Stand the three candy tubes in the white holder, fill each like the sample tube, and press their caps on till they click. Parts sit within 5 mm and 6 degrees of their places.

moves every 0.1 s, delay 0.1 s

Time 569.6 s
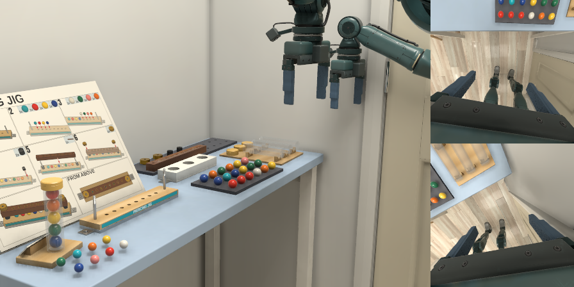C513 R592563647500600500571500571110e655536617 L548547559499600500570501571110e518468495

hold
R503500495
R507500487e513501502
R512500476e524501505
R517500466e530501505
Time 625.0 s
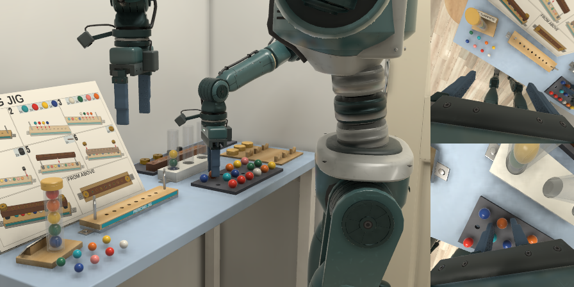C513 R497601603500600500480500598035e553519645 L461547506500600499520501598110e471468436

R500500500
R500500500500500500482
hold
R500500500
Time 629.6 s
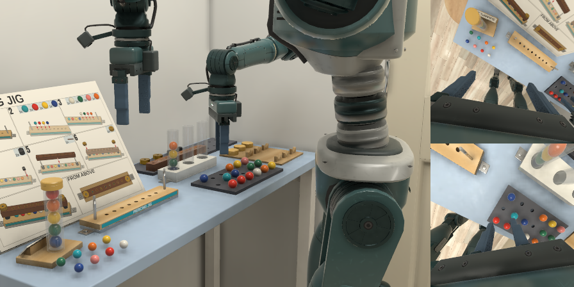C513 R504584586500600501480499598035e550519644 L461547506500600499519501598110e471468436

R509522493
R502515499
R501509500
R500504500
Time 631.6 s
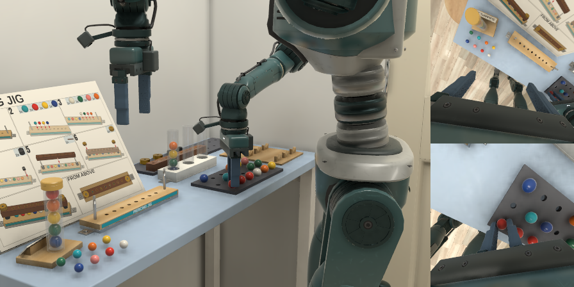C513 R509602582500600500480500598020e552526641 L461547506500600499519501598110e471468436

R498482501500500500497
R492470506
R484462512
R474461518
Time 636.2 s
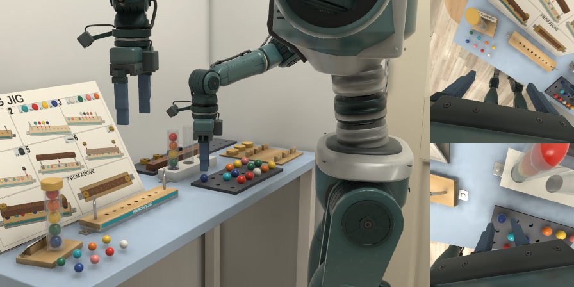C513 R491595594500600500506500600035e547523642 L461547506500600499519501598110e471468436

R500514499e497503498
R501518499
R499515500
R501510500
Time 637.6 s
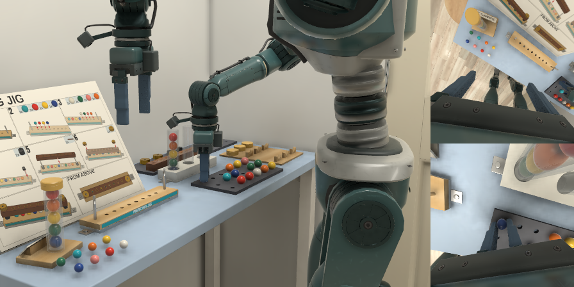C513 R491602594500600500506500600020e546525640 L461547506500600499519501598110e471468436

R500484501
R499474504
R497466509
R494461516
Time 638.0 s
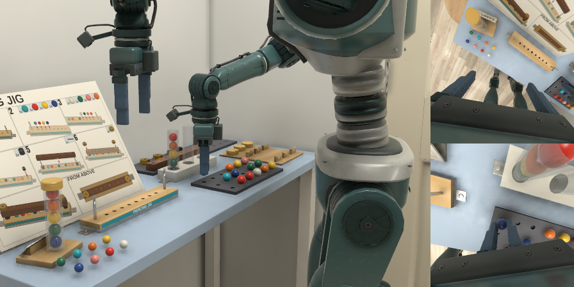C513 R491596594500600500506500600020e547523642 L461547506500600499519501598110e471468436

R491459523
R490458528
R489459530
R488463532
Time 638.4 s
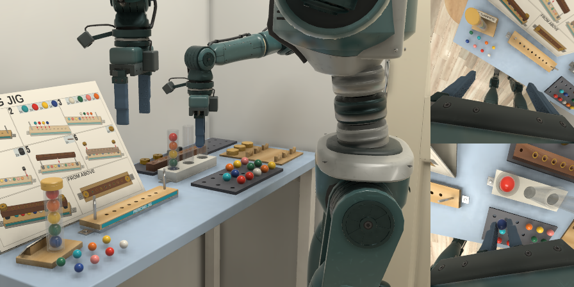C513 R488579603500600500506500600020e549514647 L461547506500600499519501598110e471468436

R487469534
R487482535
R487496534
R491506523
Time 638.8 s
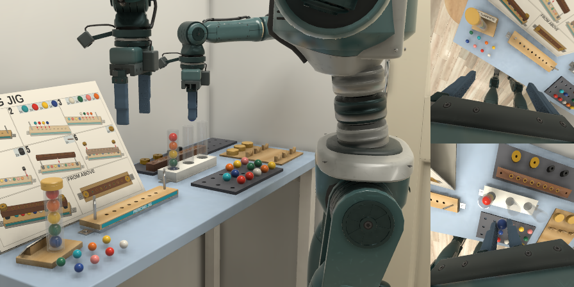C513 R483566617500600500506500600020e551507649 L461547506500600499519501598110e471468436

R496509511
R499508502
R500506500
R500504501
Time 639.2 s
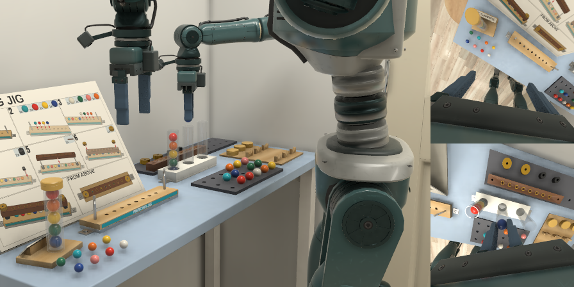C513 R480569623500600500506500600020e551507649 L461547506500600499520501598110e471468436

hold
hold
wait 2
R500503499
R501506499
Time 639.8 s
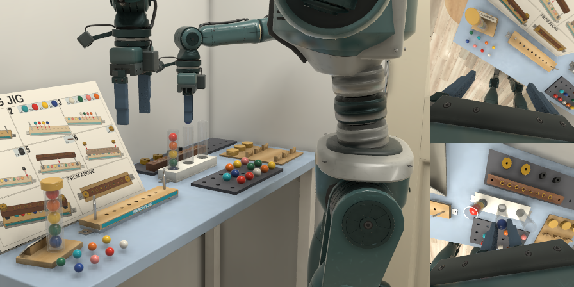C513 R480570623500600500506500600020e551508649 L461547506500600499519501598110e471468436

R501506499
R500503500500500500512
hold
hold
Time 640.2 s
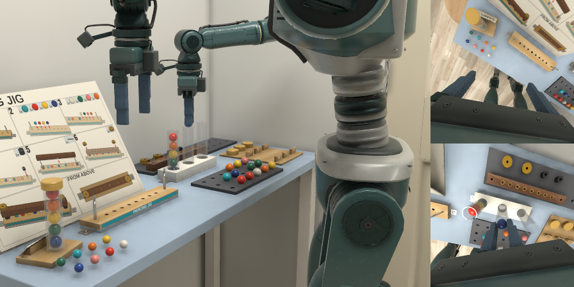C513 R481572623500600500506500600025e551508649 L461547506500600499519501598110e471468436

hold
R500498500
R501492500
R505486500500499500500
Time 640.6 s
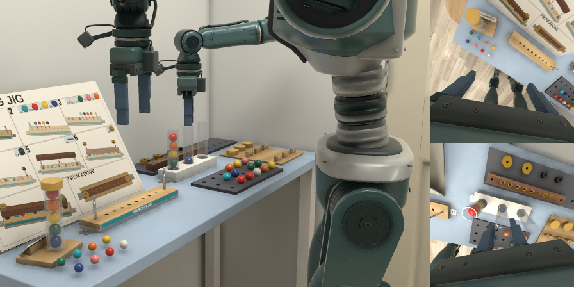C513 R480572623500600500506500600032e551508649 L461547506500600499519501598110e471468436

R518486499500497500503
R532491499500494500500
R543504499500492500500
R547516499500492500500
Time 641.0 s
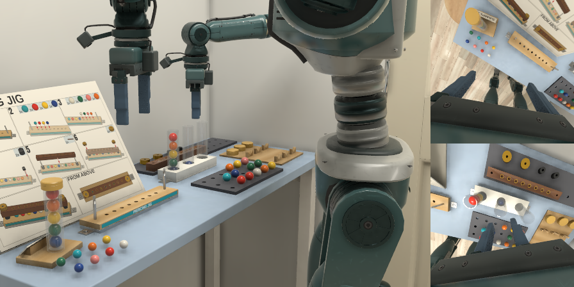C513 R487567623500600500502500600035e557503651 L461547506500600499520501598110e471468436

R547526498499492500500
R545529498499492500500
R544530498500492499500
R542530499500493499500
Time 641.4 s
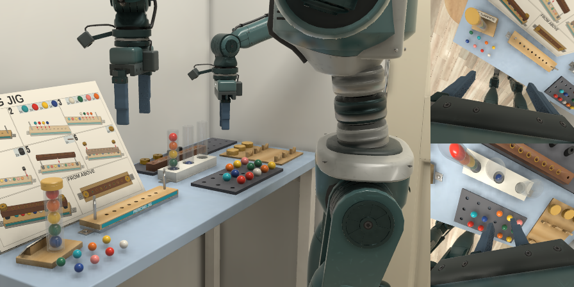C513 R507576623500600500490500599035e570494653 L461547506500600499519501598110e471468436

R536532499500494500500
R527532499500496500500
R515525499500498500500
R505517500
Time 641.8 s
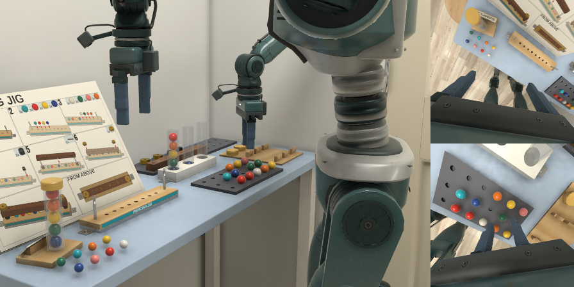C513 R522589622500600500481500598035e575491652 L461547506500600499519501598110e471468436

R501510500
R500507500
hold
hold
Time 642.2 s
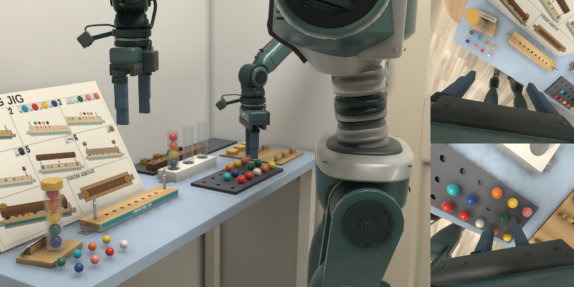C513 R523595622500600500481500598035e574493652 L461547506500600499519501598110e471468436

hold
R500507501
R499514501
R499518501
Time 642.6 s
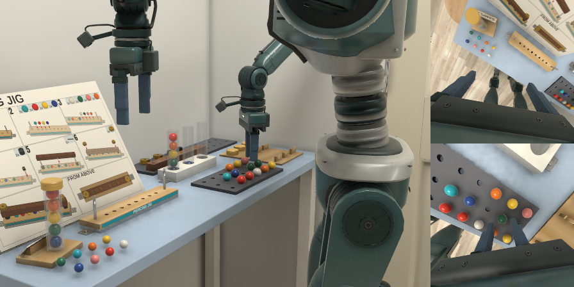C513 R523597622500600500481500598035e574494652 L461547506500600499519501598110e471468436

R499516501
R500510500
hold
hold
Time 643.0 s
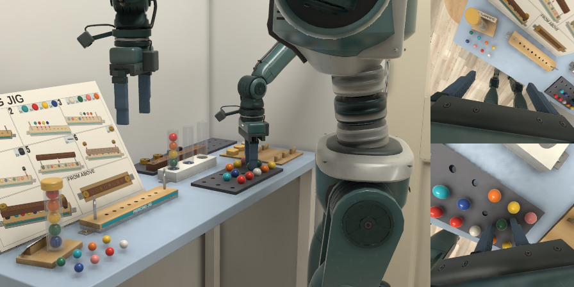C513 R523602623500600500481500598035e572499652 L461547506500600499520501598110e471468436

R500500500500499500482
hold
hold
hold
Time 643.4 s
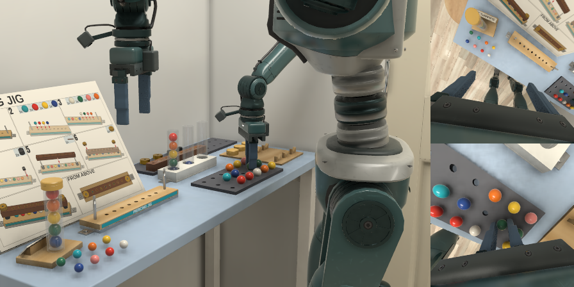C513 R523602623500600500480500598021e572499652 L461547506500600499519501598110e471468436

R500498500
R500491500
R498482500500501500497
R491471500
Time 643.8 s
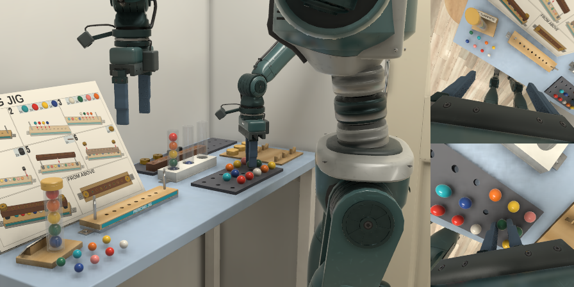C513 R523600623500600500480500598020e572498652 L461547506500600499519501598110e471468436

R483463500
R472461501
R463462501
R458463501
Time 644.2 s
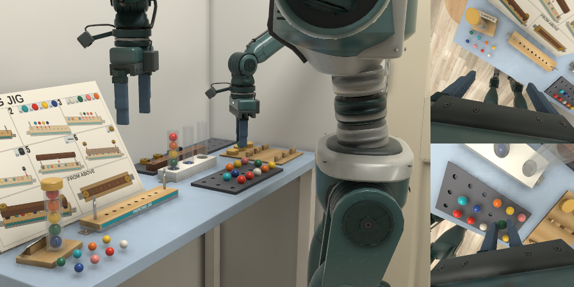C513 R514585623500600500481500598020e573493653 L461547506500600499519501598110e471468436

R457464501e478512500
R456465501
R454468502
R454481501
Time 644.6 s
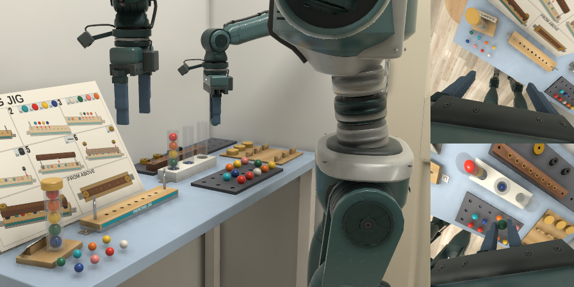C513 R496569623500600500480500598020e565498652 L461547506500600499519501598110e471468436

R457494501
R471505501
R486510501
R496510500
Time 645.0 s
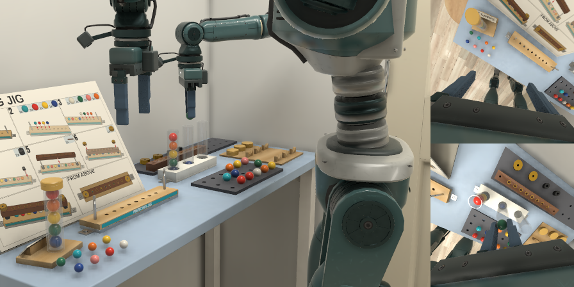C513 R481567623501600500481500598020e552506650 L461547506500600499520501598110e471468436

R499507500
R499503500
R499501500
hold
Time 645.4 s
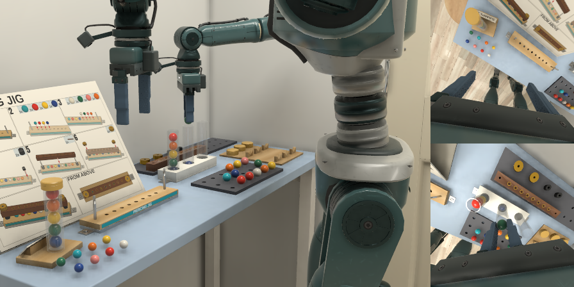C513 R480570623500600500481500598020e551507649 L461547506500600499520501598110e471468436

hold
R500503500
R499505501
R499505500
R500503500500499500512
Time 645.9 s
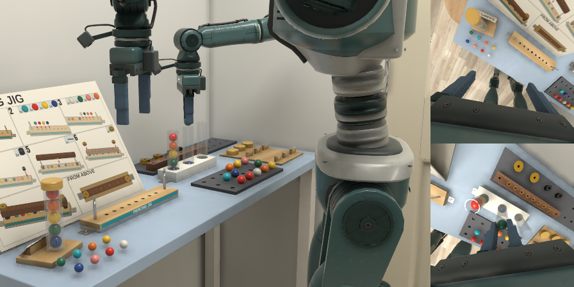C513 R480571624500600500481500598020e550507649 L461547506500600499519501598110e471468436

hold
R501500500500500500500
R500500500
R500499500
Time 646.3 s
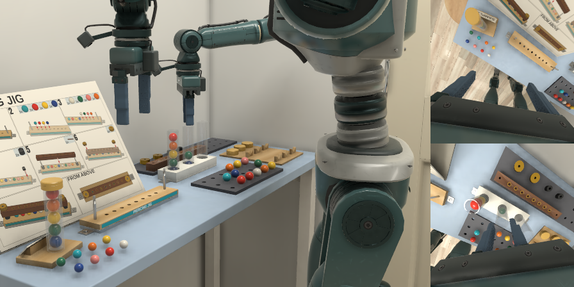C513 R480572623500600500480500598032e550508649 L461547506500600499519501598110e471468436

R502492500
R506485501
R520486503500500500503
R536494505
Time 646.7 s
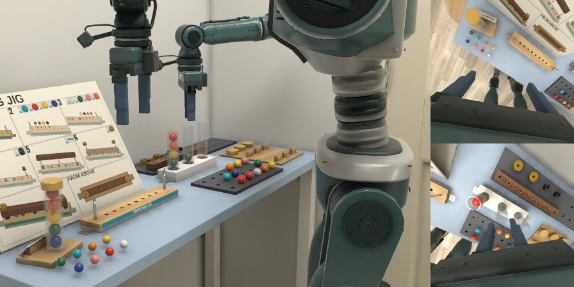C513 R482568624500600500480500598033e551506650 L461547506500600499519501598110e471468436

R545511506
R546526506
R544536506
R541538505
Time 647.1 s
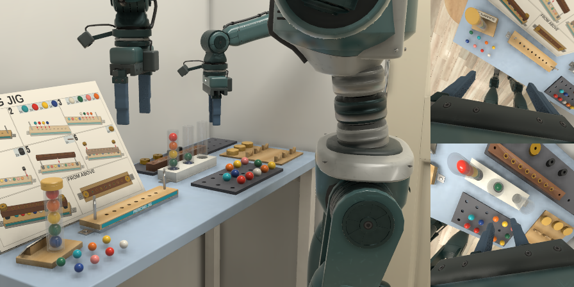C513 R498572626500600500480500598035e565498652 L461547506500600499520501598110e471468436

R535539505
R527538504
R516530502
R506520501
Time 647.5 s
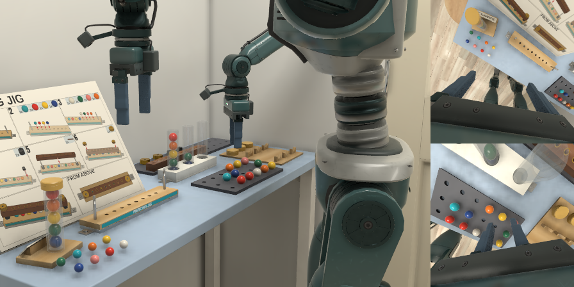C513 R513590628500600500480500598035e572494652 L461547506500600499519501598110e471468436

R501512500
R500507500
R500503500
hold
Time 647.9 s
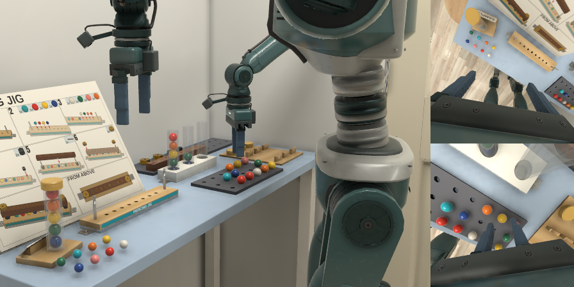C513 R514595628500600500480500598035e571497652 L461547506500600499519501598110e471468436

hold
hold
R500507500
R500514500
R500518500
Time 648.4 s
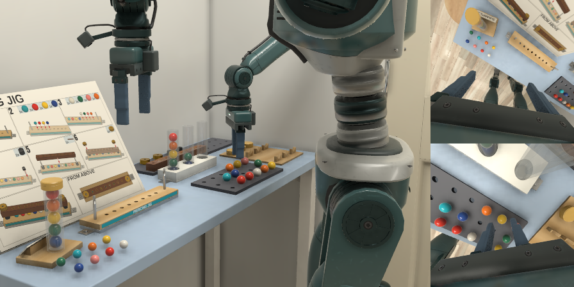C513 R514596628500600500480500598035e571498652 L461547506500600499519501598110e471468436

R500516500
R500510500
hold
hold
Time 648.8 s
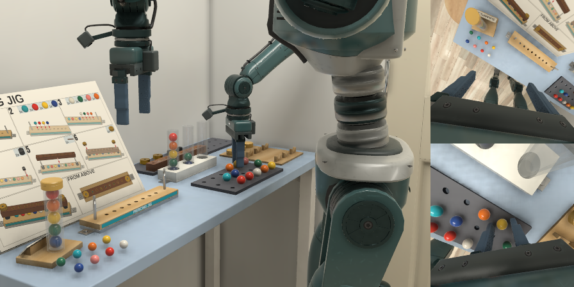C513 R514602628500600500480500598035e569502652 L461547506500600499520501598110e471468436

R500500500500500500482
hold
hold
hold
hold
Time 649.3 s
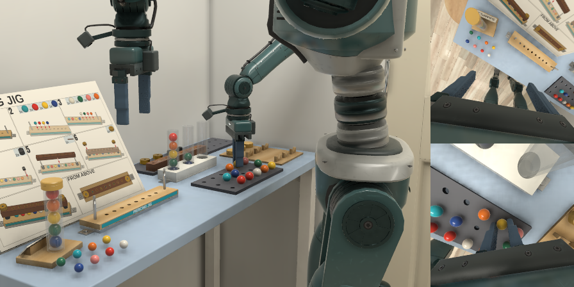C513 R514602628500600500480500598022e569502652 L461547506500600499519501598110e471468436

hold
R500498500500500500497
R500492500
R499484500
R495474499
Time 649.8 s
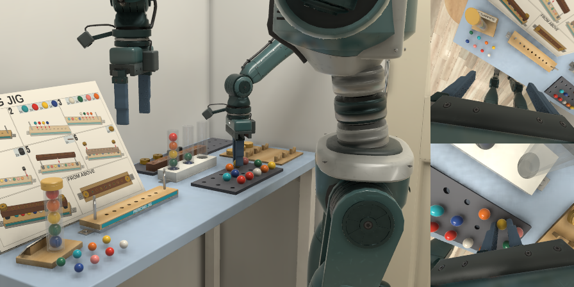C513 R514601628500600500480500598020e569501652 L461547506500600499519501598110e471468436

R489465498
R480460497
R472459496
R467460496
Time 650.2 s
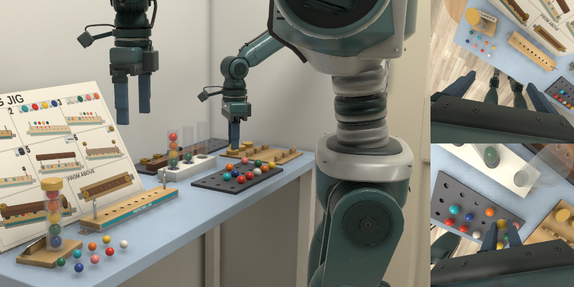C513 R509587628500600500480500598020e570496652 L461547506500600499519501598110e471468436

R466461495
R464463495e477510499
R462468495e472511498
R460482495
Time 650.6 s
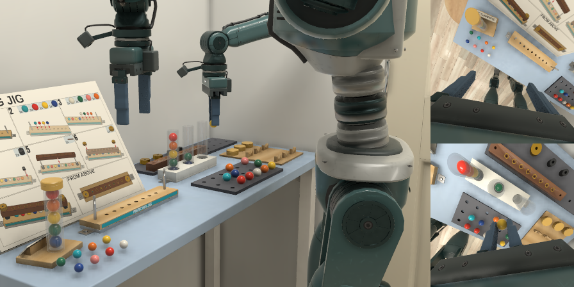C513 R497573626500600500480500598020e564499652 L461547506500600499519501598110e471468436

R462496495
R475506496
R489510499
R497510500
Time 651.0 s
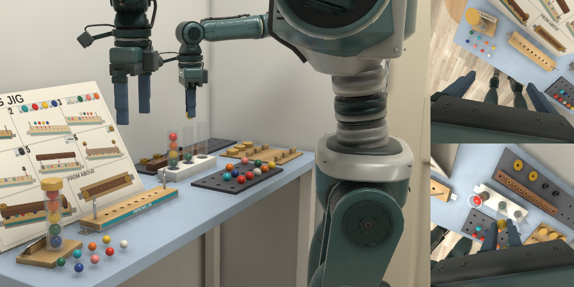C513 R481567623501600500480500598020e551506650 L461547506500600499519501598110e471468436

R499506500
R499503500
hold
hold
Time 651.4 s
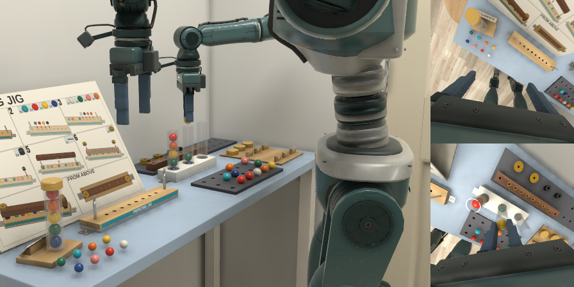C513 R480570623500600500480500598020e550507649 L461547506500600499520501598110e471468436

hold
R501502500
R501505500
R501505500
R500503500500500500512
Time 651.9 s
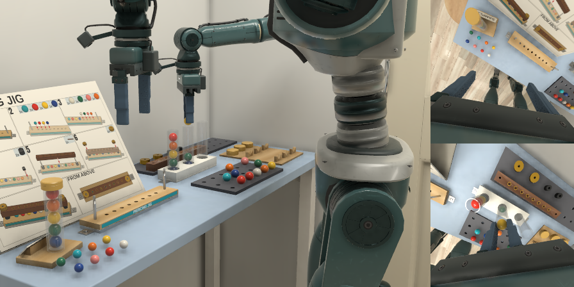C513 R480571623500600500480500598020e550507649 L461547506500600499519501598110e471468436

hold
hold
hold
R501499500
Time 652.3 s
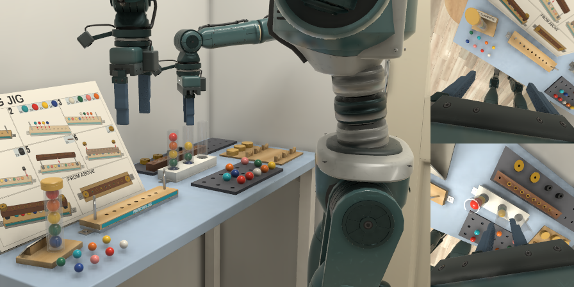C513 R480572623500600500480500598032e550508649 L461547506500600499519501598110e471468436

R502493500
R505486499500499500500
R517486497500496500500
R532492496500493500503
